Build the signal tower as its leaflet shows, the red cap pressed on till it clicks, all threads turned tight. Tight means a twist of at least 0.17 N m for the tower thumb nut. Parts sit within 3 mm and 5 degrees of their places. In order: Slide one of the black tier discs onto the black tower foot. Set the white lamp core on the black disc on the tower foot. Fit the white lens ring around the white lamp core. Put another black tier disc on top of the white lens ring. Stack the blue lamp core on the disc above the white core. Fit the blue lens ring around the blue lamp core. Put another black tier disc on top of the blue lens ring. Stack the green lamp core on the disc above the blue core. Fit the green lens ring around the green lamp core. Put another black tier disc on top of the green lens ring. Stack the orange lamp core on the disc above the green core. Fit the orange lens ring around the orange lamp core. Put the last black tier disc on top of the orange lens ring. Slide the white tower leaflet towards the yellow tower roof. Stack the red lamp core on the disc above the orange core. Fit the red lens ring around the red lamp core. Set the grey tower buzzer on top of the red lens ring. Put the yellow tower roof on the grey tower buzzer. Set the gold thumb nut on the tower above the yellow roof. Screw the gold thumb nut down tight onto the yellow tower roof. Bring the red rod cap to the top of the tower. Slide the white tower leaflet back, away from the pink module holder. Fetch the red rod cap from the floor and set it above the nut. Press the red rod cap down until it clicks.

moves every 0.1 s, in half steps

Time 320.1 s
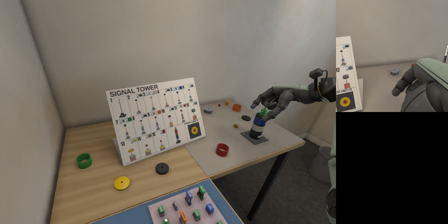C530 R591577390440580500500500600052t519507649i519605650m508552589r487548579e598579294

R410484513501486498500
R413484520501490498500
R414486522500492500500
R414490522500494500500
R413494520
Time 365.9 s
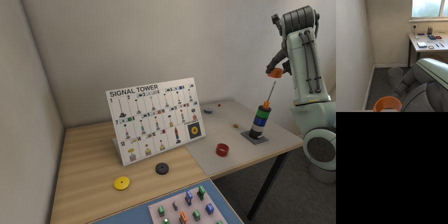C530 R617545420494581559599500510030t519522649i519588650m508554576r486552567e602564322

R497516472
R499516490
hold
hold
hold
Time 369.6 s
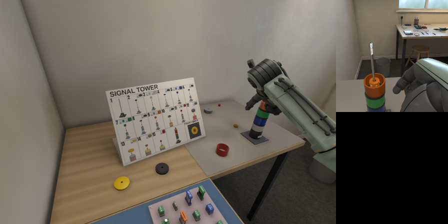C530 R598580401500584555600499501056t519505649i520608650m508552590r487548579e611565297

R406536465490482501500t500510492i500489493
R407540467492474502500t501509489i500492492
R407542470493468500500t500503495i500495492
R409544471493464500500i501497494
R412544471494462501500t500501497i500498496
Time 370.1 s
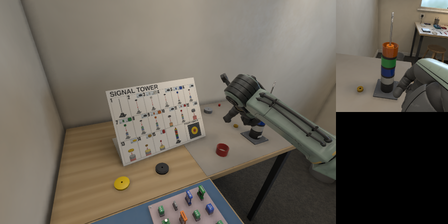C530 R573591392489587548597499525039t520515641i520595640m508552590r487548579e614565299

R416542471494462501500t500505496i500499501m500500499
R417540470494462501500t500501498i500501500m499500500
R418538468496462499500t500500499i500500499
R420536465496460499500t500499498
R420534462496460499500
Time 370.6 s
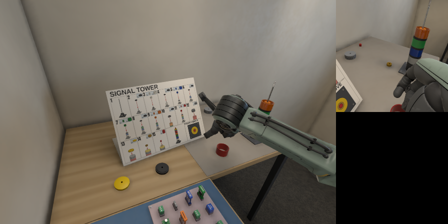C530 R549601383475589539583499556036t520518637i520594638m507552590r487548579e616564301

R419532459497462501500
R417532455497462501500
R415530451496460499500
R412528447496462499500
R412526445498462499500
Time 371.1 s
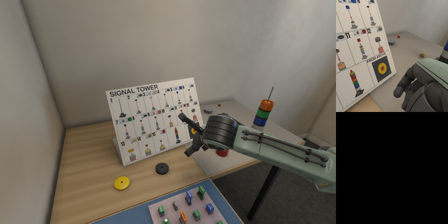C530 R529609371465590527561499579036t520518636i520594638m507552590r487548579e614565304

R415528444498464499500
R420528447497468501500
R432528458497474501500
R448526470498480499500
R470518483498488499500
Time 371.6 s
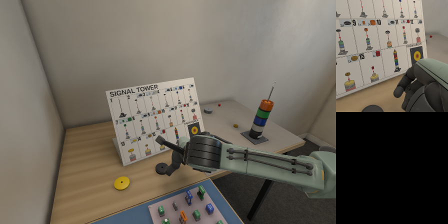C530 R506617357461591516535499594036t520518636i520594638m507552590r487548579e607565307

R490506493
hold
hold
R493516510
R487530520
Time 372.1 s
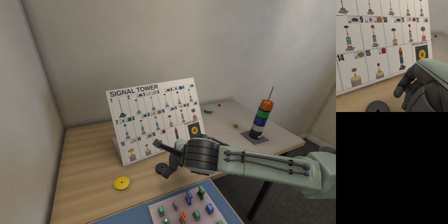C530 R505619357460591514533500594036t520518636i520594638m507552590r487548579e606565307

R484534521
R485532516
R487526513
R489522510
R491518506
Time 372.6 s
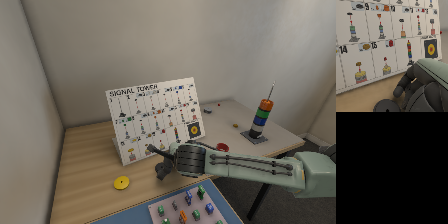C530 R500627362460591514533500594036t520518636i520594638m507552590r487548579e600565308

R492512505
hold
hold
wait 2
R498504499t501502497i501499497
R498506499t502505493i502496492
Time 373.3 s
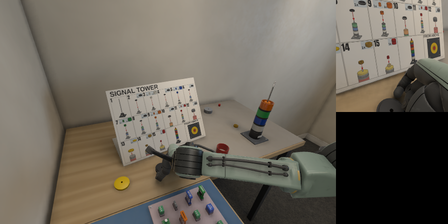C530 R499629362460591514533500594035t520518635i520594637m507552590r487548579e599565308

R497504501i502496493
R497504501t501504496i501495496
R497506501t500503498i500495499
R497506501i500495500
Rt500498502i500499500
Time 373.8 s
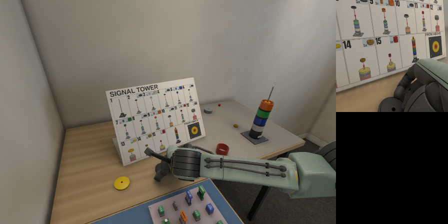C530 R499631362460591514533500594027t522524629i522588631m507552590r487548579e598565308

Rt500501502i501496499m501500499r500500499
Rt500505500i501493497m501500496r500500497
Ri501494498r500500496
R500494500t500507498i501493498m500500496
R502482501t500508497m500500496r500500496
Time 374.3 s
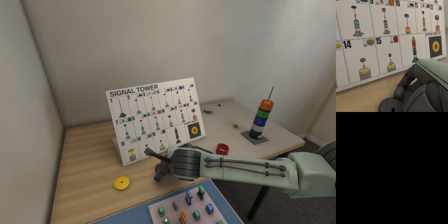C530 R499630362460591514533500594027t522523631i522586630m508552586r487548576e598565308

R507464504t500509497i501492498m500500496
R517448511t500511496i501490498m500500496r500500497
R531436522i501489497m500500496r500501497
R545428534
R556428542t501511496i502488496m500500496r500501497
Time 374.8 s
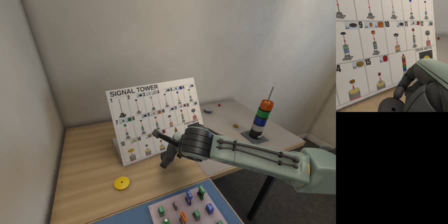C530 R505615367460591514533500594027t522524630i522587631m508553579r487549571e605565307

R561430545
R566434545500502500500m500501498r500501498
R569438548
R570440550
R570442550m500501499r499502499
